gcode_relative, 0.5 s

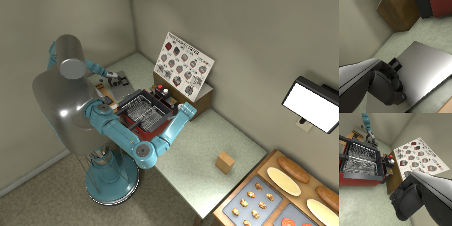R 402 -420 1132, 0 0 -100, 64 77 0, 0, tips 21 44 81, 17 48 124, 6 44 75. L 408 362 829, 0 -1 -100, -97 23 -1, 43, tips 15 -18 124, 21 -76 125, 4 -77 125. Base. Camera -144 -946 2139, 41 47 -78, 75 -66 -1

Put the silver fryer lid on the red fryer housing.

T2 G91 G1 X0.0 Y0.0 Z0.0 A0.0 B0.0 C0.0 S27.9
T2 M100 (thumb) 0.1 -6.4 0.0
T2 M100 (index) 0.0 9.8 0.0
T2 M100 (middle) 0.0 7.8 0.0
